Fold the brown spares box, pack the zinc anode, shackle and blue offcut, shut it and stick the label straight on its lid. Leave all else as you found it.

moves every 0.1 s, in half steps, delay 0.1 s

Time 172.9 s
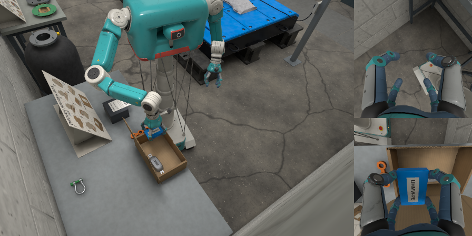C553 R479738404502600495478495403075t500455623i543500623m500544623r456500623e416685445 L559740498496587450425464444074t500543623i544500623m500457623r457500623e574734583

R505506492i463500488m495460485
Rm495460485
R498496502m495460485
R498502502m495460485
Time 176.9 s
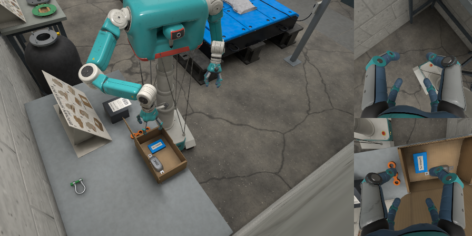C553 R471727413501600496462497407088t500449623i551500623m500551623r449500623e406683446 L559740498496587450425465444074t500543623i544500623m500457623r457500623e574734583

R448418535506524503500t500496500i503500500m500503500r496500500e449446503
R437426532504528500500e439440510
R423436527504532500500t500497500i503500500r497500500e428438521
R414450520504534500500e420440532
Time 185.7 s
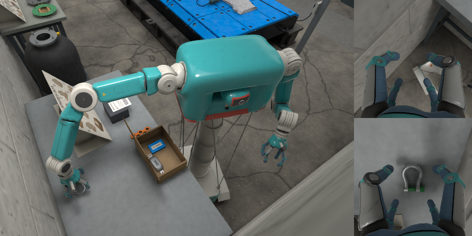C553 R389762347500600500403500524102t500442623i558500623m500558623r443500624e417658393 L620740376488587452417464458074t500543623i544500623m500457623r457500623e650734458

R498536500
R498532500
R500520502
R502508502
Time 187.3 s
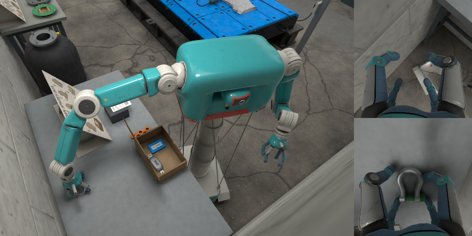C553 R389769347499600499403499524088t500445623i534500623m500547623r452500623e418666391 L620740377488587452417464458074t500543623i544500623m500457623r457500623e650734458

Rt500523498i477500491m500472494r530500494
Rt500520497i475500490m500472493r531500493
hold
Rt500518497
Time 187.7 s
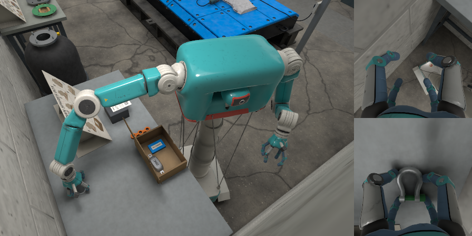C553 R389769347499600500403499524076t500453623i532500622m500542623r455500623e418666391 L620740377487587452417464458074t500543623i544500623m500457623r457500623e650734458

hold
hold
R504494500
R504480500
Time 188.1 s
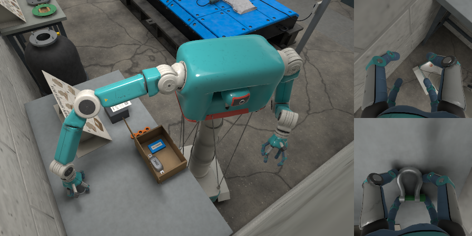C553 R389769347499600500403500524075t500453623i532500622m500542623r456500623e418666391 L620740377488587452417464458074t500543623i544500623m500457623r457500623e650734458

R500466500
R500454500500502500500
R504434500
R506416497
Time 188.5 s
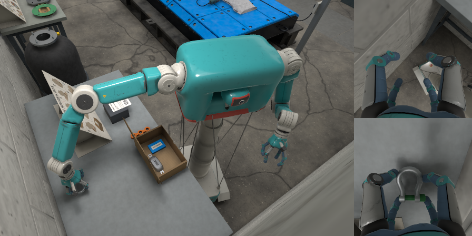C553 R389762347500600500403500524075t500453623i532500622m500542623r456500623e417661392 L620740377488587452417464458074t500543623i544500623m500457623r457500623e650734457

R506416497
R506428499
R504458500
hold
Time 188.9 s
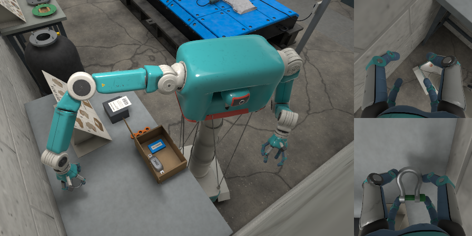C553 R391745347500600500403500524075t500453623i532500622m500542623r456500623e417646396 L620740377488587452417464458074t500543623i544500623m500457623r457500623e650734458

hold
hold
R523476488500492500500
R547454476500484500500
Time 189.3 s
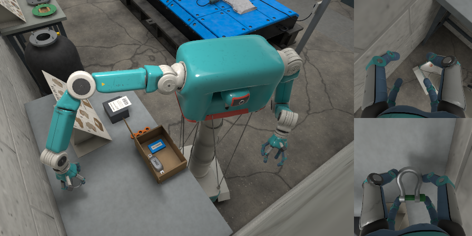C553 R391745347500600500403500524075t500453623i532500622m500542623r456500623e417646396 L619740376488587452417465458074t500543623i544500623m500457623r457500623e650734458

R559440472500482500500
R565438470500480498500
R567436468500478500500
R567436468500478500500
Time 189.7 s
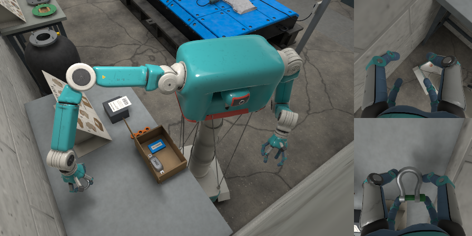C553 R405733340500600500400500509075t500453623i532500622m500542623r456500623e418638398 L620740376488587452417464458074t500543623i544500623m500457623r457500623e650734458

R569436471500478498500
R573438475500478498500
R575440477500478500500
R576442481500476500500
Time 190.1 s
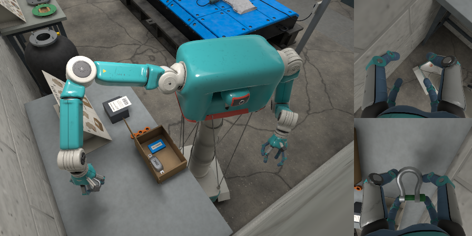C553 R420720334500600500400500492075t500453623i532500622m500542623r456500623e420634399 L620740376488587452417465458074t500543623i544500623m500457623r457500623e650734458

R578444483500476500500
R580446486500476500500
R582446488500476498500
R581446490500476498500i477501491m501474493r529501493
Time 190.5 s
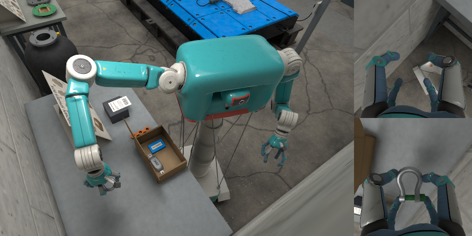C553 R438708330500600500403500474075t500453623i532500622m500542623r456500623e420633398 L620740376488587452417464458074t500543623i544500623m500457623r457500623e650734458

R571452491500478500500i477501491m501474493r529501493
R561460494500482500500i477501491m501474493r529501493
R534476497500490498500i477501491m501474493r529501493
Ri477501491m501474493r529501493
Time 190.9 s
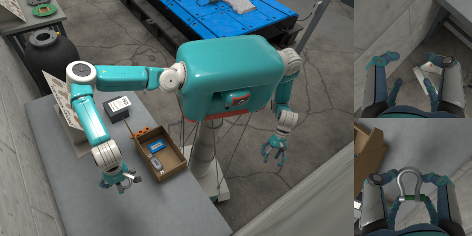C553 R453699328500600500409500460075t500453623i532500622m500542623r456500623e420636393 L620740376488587452417464458074t500543623i544500623m500457623r457500623e650734458

R500496500i477501491m502474493r529501493
R500496500500500500500i477501491m502474493r529501493
Ri477501491m502474493r529501493
Ri477501491m502474493r529501493
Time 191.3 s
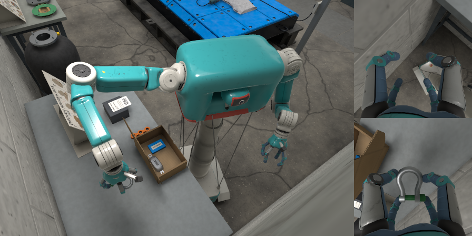C553 R453698328500600500409500459075t500453623i532500622m500542623r456500623e421636393 L620740376488587452417464458074t500543623i544500623m500457623r457500623e650734458

R500498502i477501491m502474493r529501493 B499500495
Ri477501491m502474493r529501492 B496500487
Ri477501491m502474493r529501492 B493500476
R497494508i477501491m502474493r529501492 B491500465
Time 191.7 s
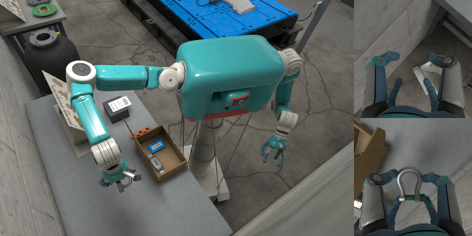C553 R451699331500600500408500461075t500453623i532500622m500542623r456500623e420637395 L618740376486587452416465459074t500543623i544500623m500457623r457500623e650734457

Ri477501491m502474493r529501493 L498496504 B488499456
R498498502i477501491m502474493r529501493 B486498448
Ri477501492m502474494r529501493 B484498438
Ri477501492m502474494r529501493 L500498500 B482497428
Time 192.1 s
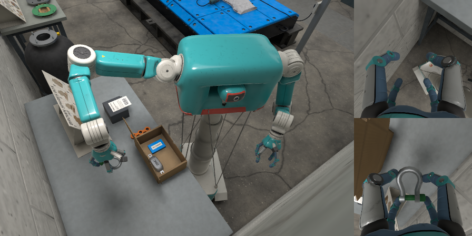C553 R437699351500600500404500473075t500453623i532500622m500542623r456500623e415636416 L609740375481587454412465470074t500543623i544500623m500457623r457500623e650734452

R500494504i477501491m502474493r529501492 B480496420
Ri477501491m502474493r529501493 B479495410
Ri477501491m502474493r529501493 L498498500 B479495400
R500496502i477501491m502474493r529501493 B478494392
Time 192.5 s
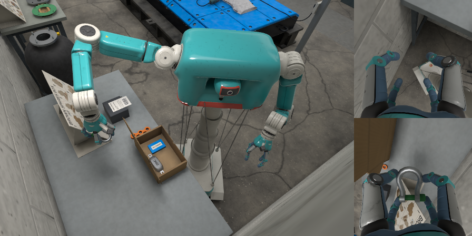C553 R423699382500600500401500490075t500453623i532500622m500542623r456500623e413636448 L596740376473587458408465486074t500543623i544500623m500457623r457500623e650734445

R500496504i477501491m502474493r529501493 B479493390
Ri477501491m502474493r529501492 L500498500500502500500 B479491391
Ri477501491m503474493r529501492 B479491390
Ri477501491m503474493r529501492 B480490393
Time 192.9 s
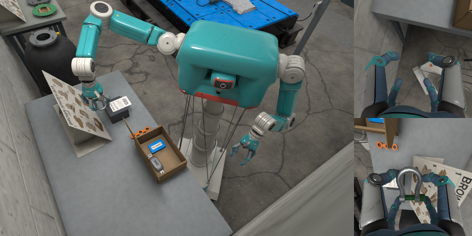C553 R412699425500600500401501513075t500453623i532500622m500542623r456500623e417636492 L579740378464587466407465508074t500543623i544500623m500457623r457500623e648734433

Ri477501491m503474493r529501493 B481488397
Ri477501491m503474493r529501493 B481487402
Ri477501491m503474493r529501492 L500498500 B482487408
Ri477501491m503474493r529501492 B484485415
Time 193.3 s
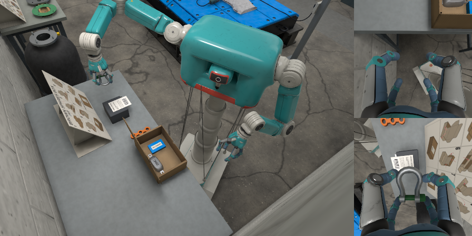C553 R410699464500600500406501533075t500453623i532500622m500542623r456500623e430636528 L564740383458587474411465527074t500543623i544500623m500457623r457500623e643734422

R502496498i477501491m503474493r529502492 B486484426
Ri477501492m503474493r529502493 B488483438
Ri477502492m503474493r529502493 L500498500500498500500 B490482449
R500496498i477502491m503474493r529502492 B492481464
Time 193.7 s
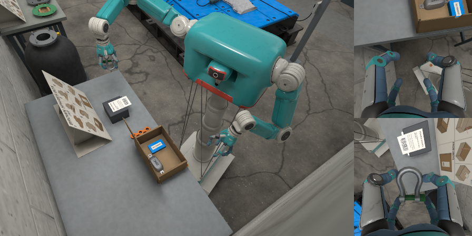C553 R413699491500600500412500548075t500453623i532500622m500542623r456500623e444636553 L553740388454587481416465541074t500543623i544500623m500457623r457500623e636734414

Ri477502491m503474493r529502492
Ri477502491m503474493r529502492 L500498498
R498496498i477502492m503474493r529502493
R502494498i477502492m503474493r529502493
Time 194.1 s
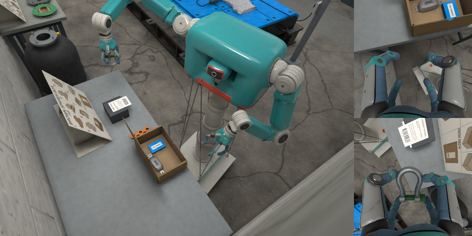C553 R414699498500600500414500552075t500453623i532500622m500542623r456500623e449636561 L549740388453587483418465544074t500543623i544500623m500457623r457500623e633734410

Ri477502491m503474493r529502492
Ri477502491m503474493r529502492
Ri477502491m504474493r529502492 L500498500
Ri477502492m504474493r529502493
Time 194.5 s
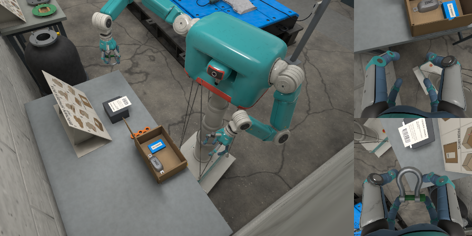C553 R414698498500600500414500552075t500453623i532500622m500542623r456500623e449636561 L549740388453587483418465544074t500543623i544500623m500457623r457500623e633734410

Ri477502492m504474493r529502493
Ri477502492m504474493r529502493
R502498498i477502491m504474493r529502493 B500500500
R516502479500498500500i477502491m504474493r529502493
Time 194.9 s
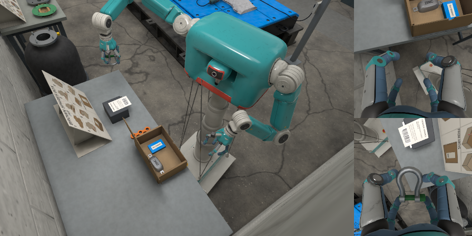C553 R415698498500600500414500552075t500453623i532500623m500542623r456500623e449636561 L549740388453587483418465544074t500543623i544500623m500457623r457500623e633734410

R535510449500496500500i477502491m504474493r529502493
R554512439500494500500i477502491m504474493r529502493
R563512434500494500500i477502491m504474493r529502493 L502496504
R560516425500494500500i477502491m504474493r529502493
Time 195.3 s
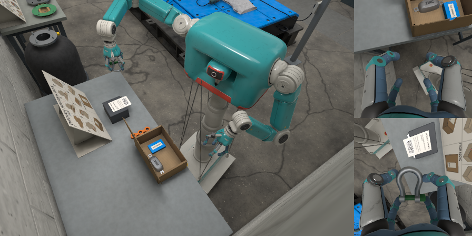C553 R423701486500600500413500549075t500453623i532500622m500542623r456500623e444641556 L549740388453587482418465544074t500543623i544500623m500457623r457500623e633734410

R558518421500494500500i477502491m504474493r528502493
R560518423500492500500i477502491m504474493r528502493
R562516424500492500500i476502491m504474493r528502493
R562516422498492500500i476502491m504474493r528502493 L504496502
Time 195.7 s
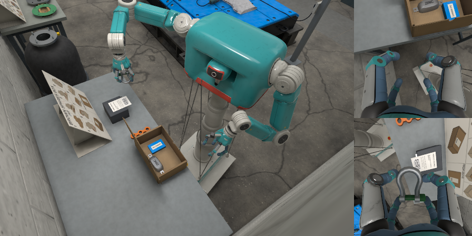C553 R436706470500600500410500544075t500453623i532500622m500542623r456500623e437653544 L549740388453587483418465544074t500543623i544500623m500457623r457500623e633734410

R560518419498492500500i476502491m504474493r528502493 L504498500
R558520421500492500500i476502491m504474493r528502493
R558520423500494500500i476502491m504474493r528502493
R558522425500494500500i476502491m504474493r528502493
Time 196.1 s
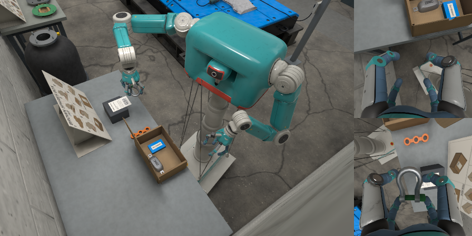C553 R449711452500600500408500539075t500453623i532500623m500542623r456500623e433664525 L549740388453587483418465544074t500543623i544500623m500457623r457500623e633734410

R558524425500492500500i476502491m504474493r528502493e507526408
R556524425498492500500i476502491m504474493r528502493
R556526423498494500500i476502491m504473493r528502493
R556528425500494500500i476502491m504473493r528502493
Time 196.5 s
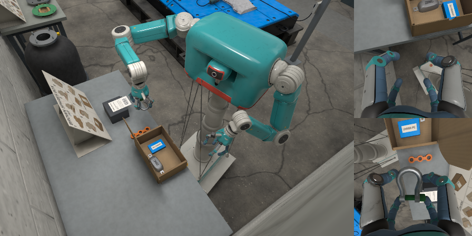C553 R461717435500600500406500534075t500453623i532500623m500542623r456500623e434670504 L549740388453587483418465544074t500543623i544500623m500457623r457500623e633734410

R556530425500494500500i476502491m504473493r528502493
R554532423498494500500i476502491m504473493r528502493
R552534423498492502500i476502491m504473493r528502493
R552534425498492502500i476502491m504473493r528502493
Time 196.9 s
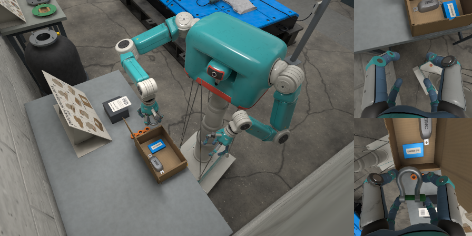C553 R473725417500600500405500530075t500453623i532500623m500542623r456500623e442676485 L549740388453587483418465544074t500543623i544500623m500457623r457500623e633734410

R551534427498494500500i476502491m504473493r528502493
R552536425498494500500i476502491m504473493r528502493
R552534425498494500500i476502491m504473493r528502493
R547530432500494500500i476502491m504473493r528502493
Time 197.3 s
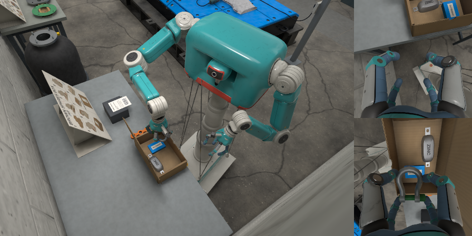C553 R484734400500600500403500525075t500453623i532500623m500542623r456500623e454680469 L549740388453587483418465544074t500543623i544500623m500457623r457500623e633734410

R542528440500494500500i476502491m504473493r528502493e559498448
R526516462498496500500i476502491m505473493r528502493
Ri476502491m505473493r528502493
Ri476502491m505473493r528502493
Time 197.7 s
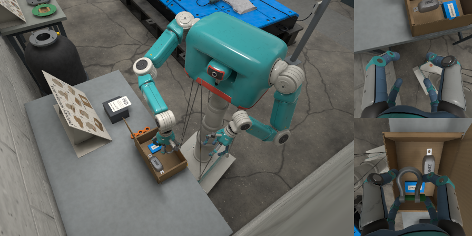C553 R491739389500600500402500521075t500453623i532500623m500542623r456500623e466681457 L549740388453587483418464544074t500543623i544500623m500457623r457500623e633734410

Ri476502491m505473493r528502493
R502496500i476502491m505473493r528502493
R506512499i476502491m505473493r528502493
R510534497i476502491m505473493r528502493
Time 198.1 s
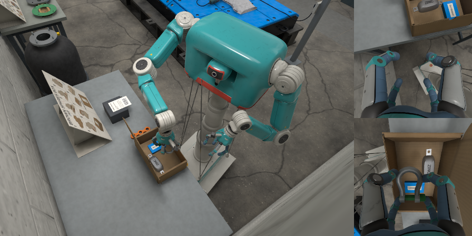C553 R491740389500600500402500522075t500453623i532500623m500542623r456500623e466682457 L549740388453587483418464544074t500543623i544500623m500457623r457500623e633734410

R515556495i476502491m505473493r527502493
R515568495500498500500i476502491m505473493r527502493
R510570497i476502491m505473493r527502493
R506570499i476502491m505473493r527502493
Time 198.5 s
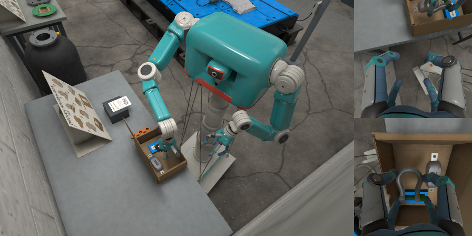C553 R494753388500600500402500521075t500453623i532500623m500542623r456500623e471687456 L549740388453587483418465544074t500543623i544500623m500457623r457500623e633734410

R502558500i476502491m505473493r527502493
R502546502i476502491m505473493r527502493
R502534502i476502491m505473493r527502493
R502526500i476502491m505473493r527502493
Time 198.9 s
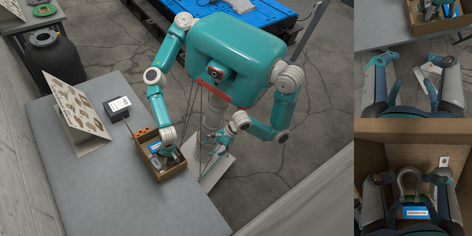C553 R494767388500600500402500521075t500453623i532500623m500542623r456500623e478694456 L549740388453587483418465544074t500543623i544500623m500457623r457500623e633734410

R500514500i476502491m505473493r527502493
Ri476502491m505473493r527502493
Ri476502491m505474493r527502493
Ri476502491m505474493r527502493
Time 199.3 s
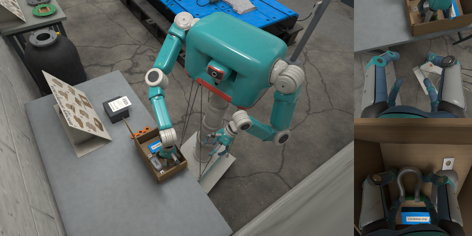C553 R494769388500600500402500521075t500453623i532500623m500542623r456500623e479694456 L549740388453587483418464544074t500543623i544500623m500457623r457500623e633734410

R500500502t500515498i479502493m503478495r523502495
Rt500506500i491501498m502490499r510501499
Rt500499500i501500500m500501500r499500500
Rt500498500i502500500m500502500r498500500
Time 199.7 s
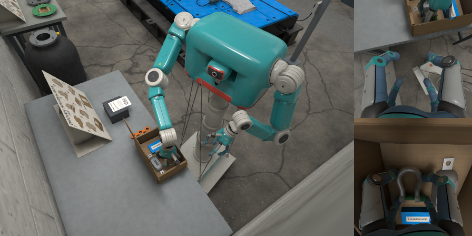C553 R494769388500600500402500521076t500452623i532500623m500542623r455500623e479694456 L549740388453587483418464544074t500543623i544500623m500457623r457500623e633734410

Rt500497500i503500500m500503500r498500500
Rt500497500i504500500m500504500r497500500
Rt500496500i513500500m500507500r496500500
Rt500498500i519500500m500508501
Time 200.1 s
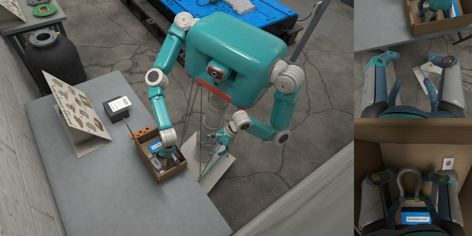C553 R494769388500600500402500521084t500448623i537500623m500545622r451500623e479694456 L549740388453587483418464544074t500543623i544500623m500457623r457500623e633734410

Rt500502500i520500500m500508501r497500501
Rt500504500i516500500m500507501r500500501
Rt500503500i505500500
Ri497500500r502500500
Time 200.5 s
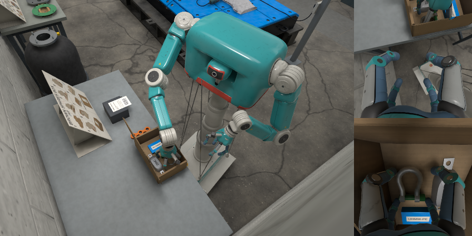C553 R494769388500600500402500521086t500450623i555500623m500549623r449500623e479694456 L549740388453587483418464544074t500543623i544500623m500457623r457500623e633734410

R500498502i494500500m500505500
R500488502
R500474500
R500452500m500498500e476476500
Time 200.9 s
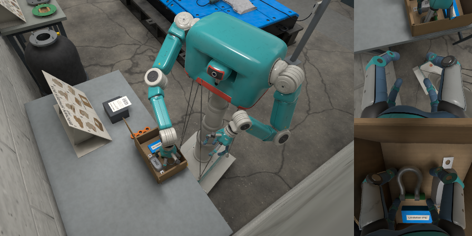C553 R494767388500600500402500521090t500450623i550500623m500554623r450500623e478694456 L549740388453587483418465544074t500543623i544500623m500457623r457500623e633734410

R500434502m500496500
R500424502
R502422500
R502430500
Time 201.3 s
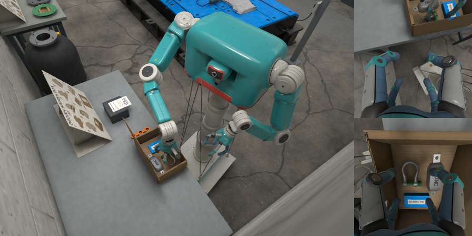C553 R494753388500600500402500521087t500450623i550500623m500551623r450500623e473688456 L549740388453587483418464544074t500543623i544500623m500457623r457500623e633734410

R500438500
R500462502
R500484502
hold
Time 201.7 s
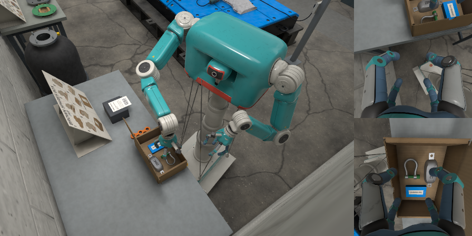C553 R494743388500600500402500521087t500450623i550500623m500550623r450500623e469683456 L549740388453587483418464544074t500543623i544500623m500457623r457500623e633734410

R502498500
hold
hold
R482486516495484506500t500505500i493500500m500494500r506500500 L488482483484514498500t500493500i493500500m500507500r507500500
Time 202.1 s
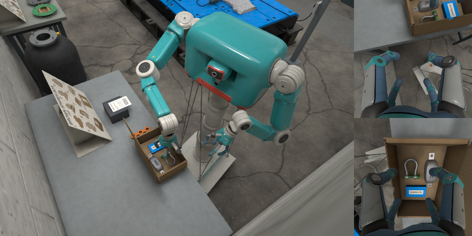C553 R494743388500600500402500521087t500450623i550500623m500550623r450500623e469683456 L549740388453587483418465544074t500543623i544500623m500457623r457500623e633734410

R461474532489466511500t500511500i488500500m500488500r512500500 L473468463468530497500t500488500i488500500m500512500r512500500
R443464545483452514500i488500500m500488500r512500500e420476558 L462460454456540494500t500488500i488500500m500512500r512500500
R439456552478444520500t500510500i488500500m500488500r512500500e415466570 L458458454449544491500t500495499i492500499m500508499r508500499
R445452553479440528500t500512500i488500500m500488500r512500500 L462458458447546489500t500497500i497500500m500503500r503500500
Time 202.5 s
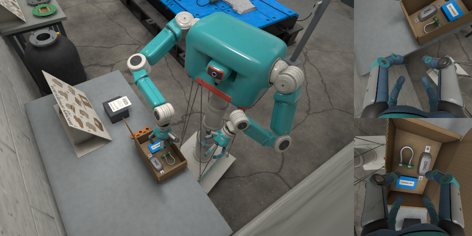C553 R483736396491599486401489488064t500461623i538500623m500538623r462500623e453678468 L542732379451581469433487573051t500532623i532500623m500468623r468500623e628729393

R453452550479440532500t500512500i488500500m500488500r511500500 L463462466447546487500t500494498i493500498m500507498r507500498
R458452544481440534500t500504499i495500499m500494499r506500499 L464468474447546483500t500488496i484500495m500516495r515500495
R462454540483442534500t500510497i486500496m500485496r515500496 L465472485448544481500t500501500i499500500m500500501r500500501e476456433
R464456537482444536500t500503499i498500499m500497499r503500499 L467476491448544479500t500504502i504500502m500496502r496500502e474456439
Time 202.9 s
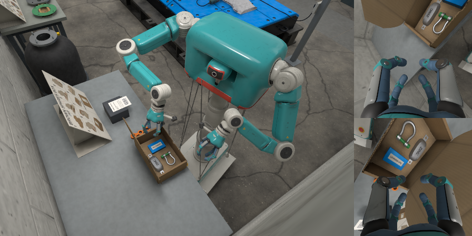C553 R473727405478592467419464454045t500470623i529500623m500529623r471500623e444672479 L534726373448574457459522589034t500524621i523500621m500477621r477500620e624722381

R466454535482442538500t500509498i489500497m500489497r511500497 L468480497448544477500e473458449
R471454533482442538500t500498502i503500503m500504502r496500502 L470484503448542475500e470458457
R471456531484442537500t500503499i495500499m500494498r505500498 L471486509450542475500t500501500i502500500m500498500r498500500
R471458529486442537500t500496501i505500502m500506502r494500502 L473490513450542473500
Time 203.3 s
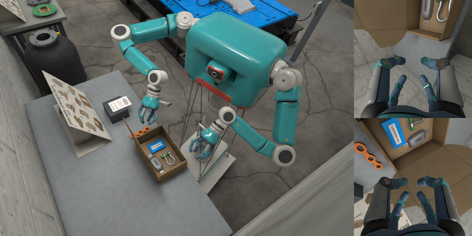C553 R466717412473578444460438433032t500476622i522500622m500522622r478500622e436663494 L527722372445564447496561579046t500530623i530500623m500471624r471500623e618713370

R471458527486440537500t500498501e483456587 L474492516451542471500
R472460523486440537500e492454582 L476492518451540471500
R472460521487440535500e498454582 L476494518451542471500
R472460519487438535500e505450577 L476496520451542469500
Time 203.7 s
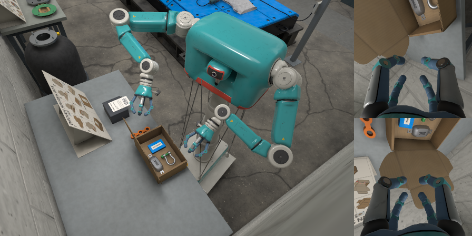C553 R459707417485564425518427434039t500474623i526500623m500526623r474500623e432651517 L520720376439554442537584540048t500531623i530500623m500470623r470500623e608702362

R470462517487438533500e510450567 L478496520451540469500
R471466511487438529500e511446549 L478496520453538469500
R471470505488440525500e514434519 L480498520455538471500
R472476497486448517500 L484500517460532474500
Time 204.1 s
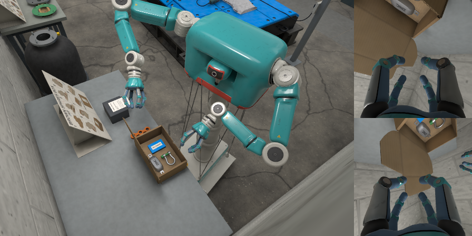C553 R453700420505556418556430456039t500474623i526500623m500526623r474500623e434643527 L515720379435548441559580500048t500531623i530500623m500470623r470500623e602696359

R471480491485456511500 L487500511466526477500
R473484491485460507500e510450455 L487498511470524481500
R470494483480458500500 L487498513468528479500
R463510468469456485500 L485498515461534472500e471454489
